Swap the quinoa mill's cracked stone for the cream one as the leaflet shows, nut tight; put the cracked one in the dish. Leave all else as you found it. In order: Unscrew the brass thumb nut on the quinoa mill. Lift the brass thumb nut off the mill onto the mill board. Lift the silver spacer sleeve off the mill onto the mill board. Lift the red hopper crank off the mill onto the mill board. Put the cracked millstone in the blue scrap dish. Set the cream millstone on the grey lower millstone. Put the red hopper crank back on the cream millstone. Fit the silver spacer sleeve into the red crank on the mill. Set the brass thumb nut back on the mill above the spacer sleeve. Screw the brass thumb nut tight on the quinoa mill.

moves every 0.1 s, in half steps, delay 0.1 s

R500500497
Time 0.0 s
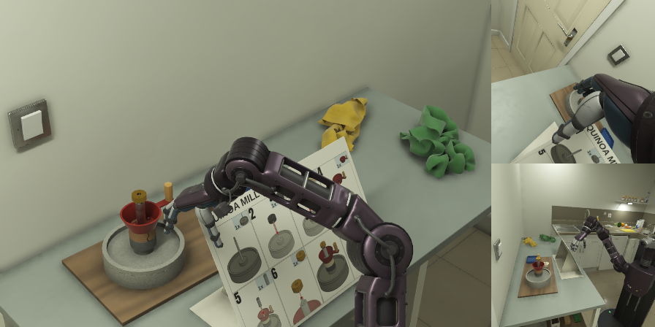C534 R474719511500600500409500542081t513490603i518589604m503590605r489590602l476588586e552708488

R500498497
R500492497e500494500
R500484497e500486500
R500476497e501478501
R499470499e501470501
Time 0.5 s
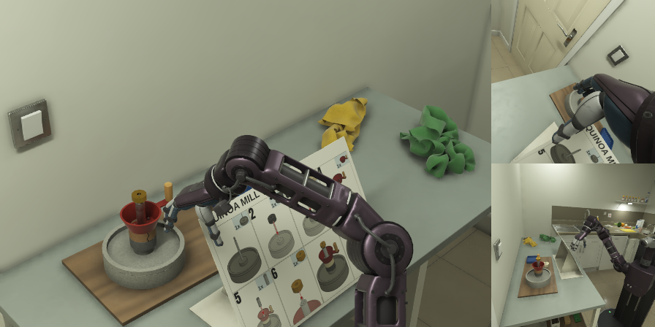C534 R474718511500600500409500542081t513490603i518589604m503590605r489590602l476588586e551707488

R499464499e500464503
R500456497e500458500
R500448497e499454499
R500442497e494452498
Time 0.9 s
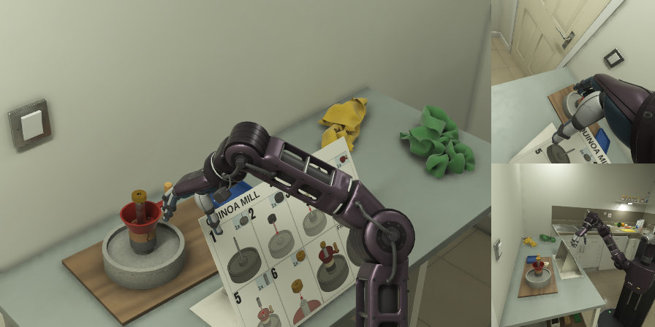C534 R474711511500600500409500542081t513490603i518589604m503590605r489590602l476588586e551700488

R500446497e496454499
R500454497e500456500
R499458499e501458501
R499456499e501456501
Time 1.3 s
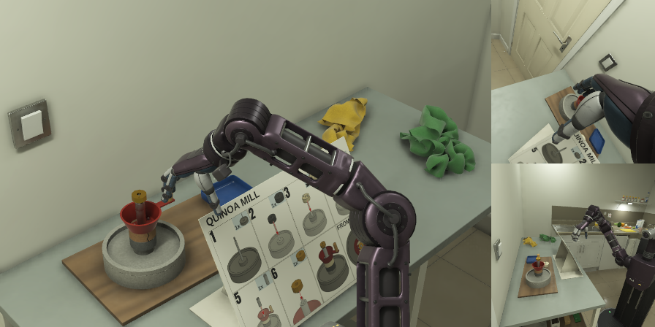C534 R474700511500600500409500542081t513490603i518589604m503590605r489590602l476588586e551691488

R500454497e501456501
R500454497e501456501
R500456497e501456501
R500454497e501456501
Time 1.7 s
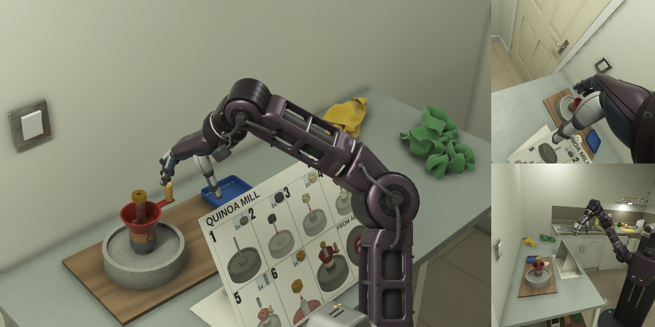C534 R474691511500600500409500542081t513490603i518589604m503590605r489590602l476588586e551682488

R500454497e501456501
R500456497e501456501
R499454499e499456501
R500454497e500456503
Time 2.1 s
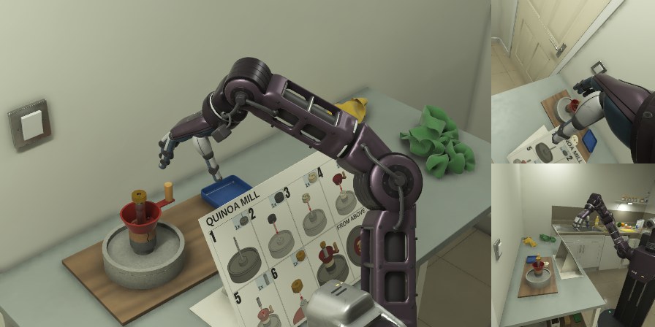C534 R474683511500600500409500542081t513490603i518589604m503590605r489590602l476588586e551673488

R500454497e501456501
R500456497e501456501
R500452497e500454500
R498452496e500454500
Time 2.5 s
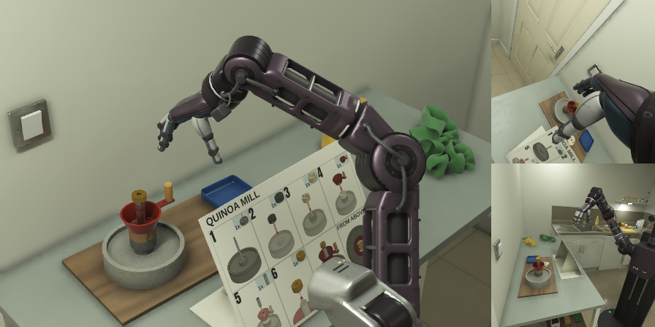C534 R474674512500600500409500542081t513490603i518589604m503590605r489590602l476588586e551664488

R498454496e501456501
R500454497e499456501
R499454499e500456500
R499456499e501456501
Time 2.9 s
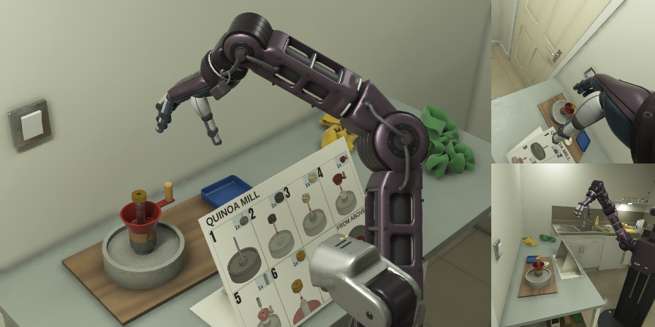C534 R474665511500600500409500542081t513490603i518589604m503590605r489590602l476588586e551655488

R500454497e501456501
R500456497e503456503
R500454497e501456501
R500454497e501456501
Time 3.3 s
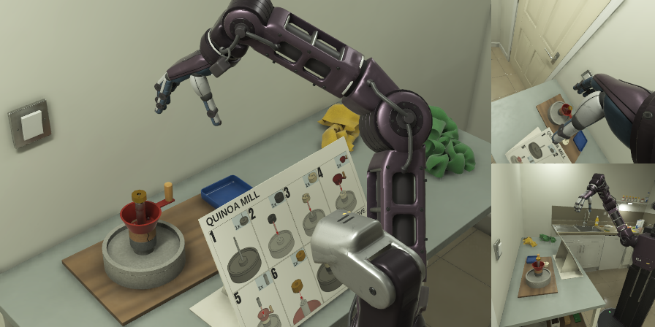C534 R474656511500600500409500542081t513490603i518589604m503590605r489590602l476588586e551646488

R500452497e500456500
R500454497e500456500
R498456496e501458501
R500454497e501456501
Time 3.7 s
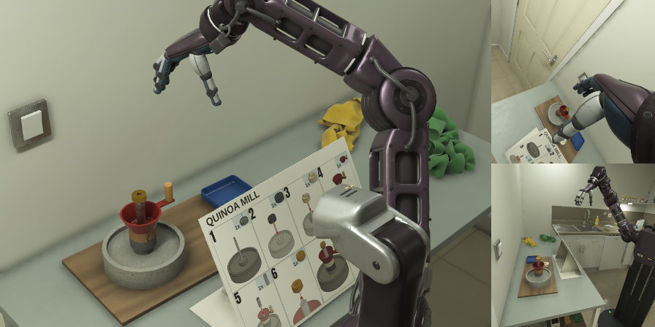C534 R474647512500600500409500542081t513490603i518589604m503590605r489590602l476588586e551637488

R500454497e501456501
R500456497e501456501
R498458496e501458501
R500456497e500458503
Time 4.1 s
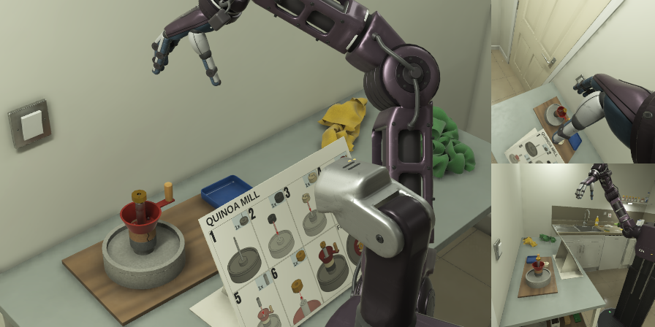C534 R474638511500600500409500542081t513490603i518589604m503590605r489590602l476588586e551628488

R500456497e500458503
R500458497e503458503
R500464497e506460505
R500472497e506466505
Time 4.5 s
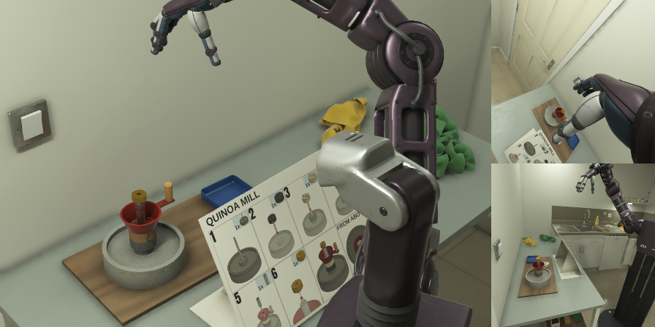C534 R474630511500600500409500542081t513490603i518589604m503590605r489590602l476588586e551620488

R500480497e503478503
Re501488501
R498494496
hold
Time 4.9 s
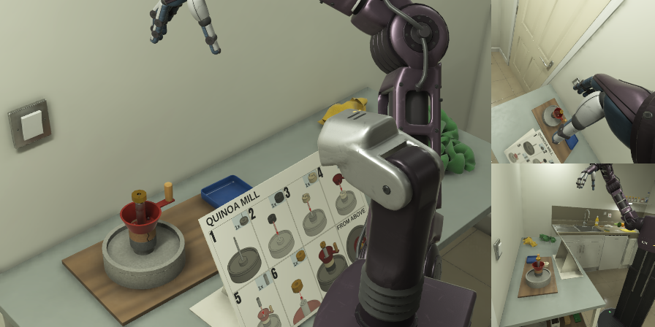C534 R474626512500600500409500542081t513490603i518589604m503590605r489590602l476588586e552615488

hold
hold
R498498496497502503500
R498496493492504509500
R495492490484508515500
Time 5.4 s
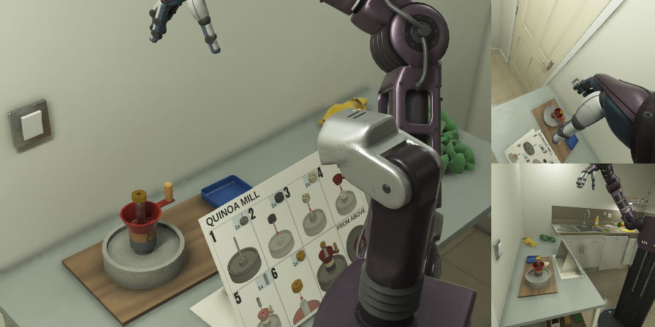C534 R474626511499600499409500542081t513490603i518589604m503590605r489590602l476588586e552615488

R495488485477514520500
R493484483469518526500e524506503
R493480478458520532500e530508502
R493472475448524537500e534512506
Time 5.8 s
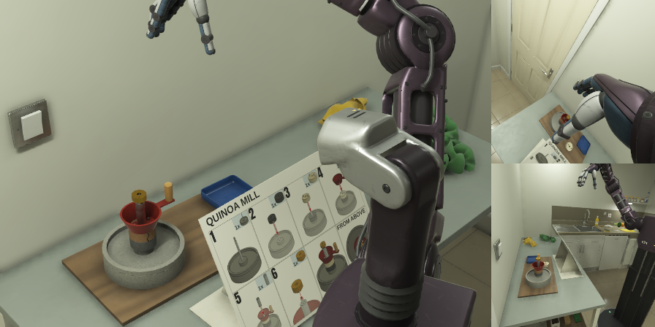C534 R472624509486598485414495550081t513490603i518589604m503590605r489590602l476588586e555616489

R494464473437526541500e538518512
R494454473426528544500e540520512
R497446473416528546500e543524511
R501434474402528547500e545528513
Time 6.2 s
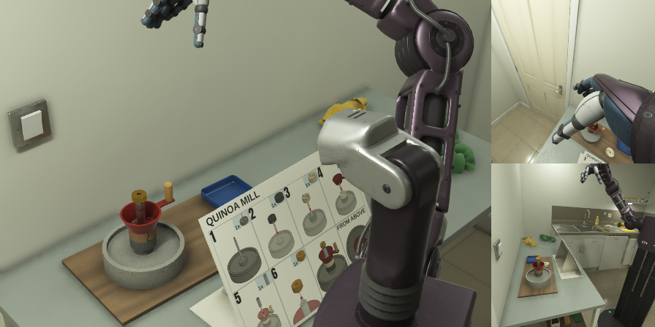C534 R470616503457577454425497566081t513490603i518589604m503590605r489590602l476588586e562619491

R507424480392524546500e545532513
R518416489378520544500e543534514
R526414501369514542500e543538514
R535416515358508540500
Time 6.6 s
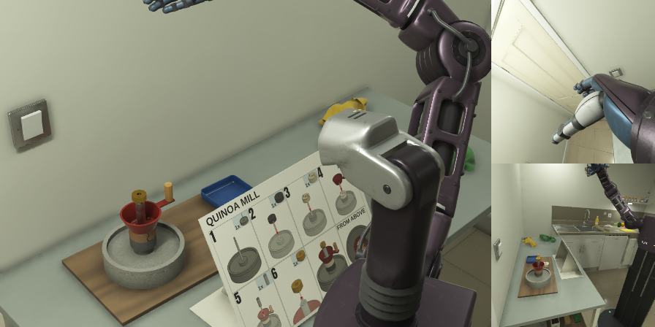C534 R471600499431514429434527570081t513490603i518589604m503590605r489590602l476588586e571624493

R543422530348502536500
R548436545342492534500
R549454556336482531500
R547476565335474530500
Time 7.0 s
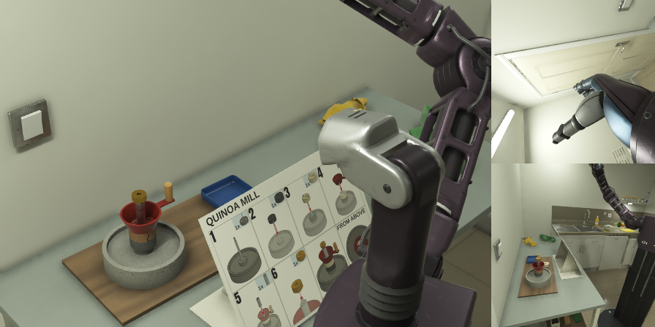C534 R479582506436434460423560523081t513490603i518589604m503590605r489590602l476588586e578632496

R540500570332466528500
R530524566333458526500
R518546561333454526500
R507566552334452525500
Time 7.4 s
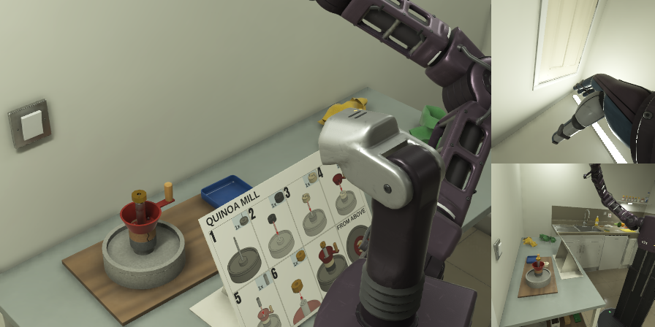C534 R488581522451422539418525448081t513490603i518589604m503590605r489590602l476588586e583642499

R494586543337450522500e508552518
R482608529338452520500e503554518
R467628516339456516500e496554520
R450652496338458509500e489564525
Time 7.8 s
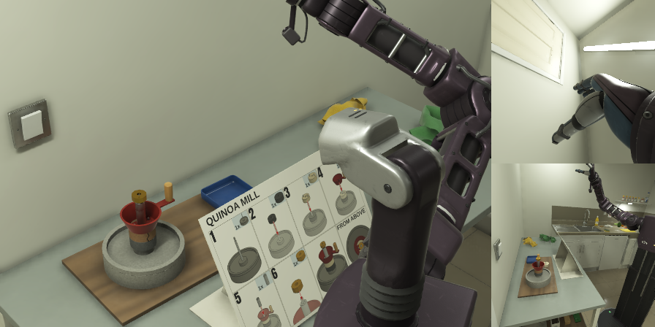C534 R488599533437486576442444442081t513490603i518589604m503590605r489590602l476588586e585652503

R434670469338462499500e474566530
R427676435350466485500e462564531
R426668405367470473500e455554527
R438648386387472465500e451544526
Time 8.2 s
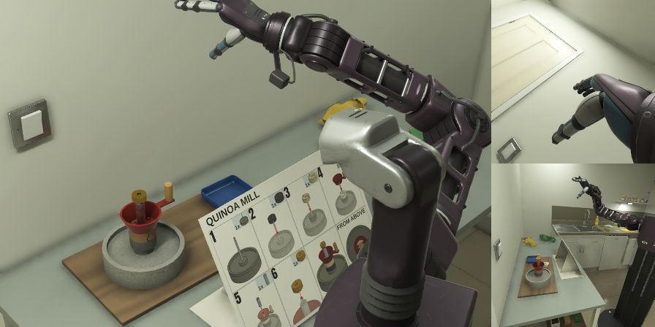C534 R476633527421552533448415512081t513490603i518589604m503590605r489590602l476588586e579665508

R451628377403476459500
R467604377421480457500
R481588385436484457500
R492572397451486459500
